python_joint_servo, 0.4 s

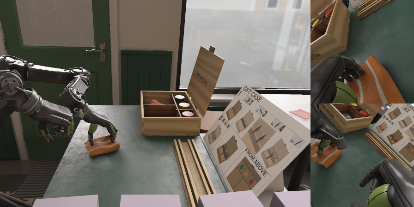R joints 135 74 -117 127 100 -59 31, 392 -218 984, -8 17 -98, 91 42 0, 19, tips 15 23 124, 15 71 126, 6 44 74, -10 41 66, -22 39 59. L joints 80 14 -87 103 44 -103 102, 481 5 830, 1 0 -100, -95 -32 -1, 68, tips 15 -5 125, 21 -88 126, 4 -89 125, -13 -89 122, -27 -90 109. Torso joints 310. Base. Camera 614 -832 1347, 9 92 -38, 100 -8 4
right.servo_j([2.353, 1.295, -2.041, 2.213, 1.747, -1.033, 0.550])
right.gripper.move(0.019)
right.move_thumb(0.015, 0.023, 0.124)
right.move_index(0.015, 0.071, 0.126)
right.move_middle(0.006, 0.044, 0.074)
right.move_ring(-0.010, 0.041, 0.066)
right.move_little(-0.022, 0.039, 0.059)
left.servo_j([1.388, 0.251, -1.512, 1.806, 0.762, -1.791, 1.777])
left.gripper.move(0.068)
left.move_thumb(0.015, -0.005, 0.125)
left.move_index(0.021, -0.088, 0.126)
left.move_middle(0.004, -0.089, 0.125)
left.move_ring(-0.013, -0.089, 0.122)
left.move_little(-0.027, -0.090, 0.109)
torso.move(0.310)
base.move(0.000, 0.000, 0.000)

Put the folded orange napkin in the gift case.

right.move_thumb(0.015, 0.022, 0.124)
right.move_index(0.015, 0.070, 0.126)
right.move_ring(-0.010, 0.040, 0.066)
right.move_little(-0.021, 0.039, 0.059)
left.servo_j([1.381, 0.252, -1.517, 1.805, 0.754, -1.785, 1.780])
left.move_index(0.021, -0.089, 0.126)
left.move_little(-0.027, -0.091, 0.109)
